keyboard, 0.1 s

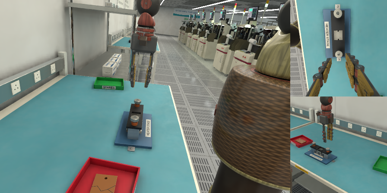R 5 232 711, 0 100 0, -100 0 1, 40. Camera 1257, 4 38 92, 99 -11 0

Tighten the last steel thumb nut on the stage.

esc
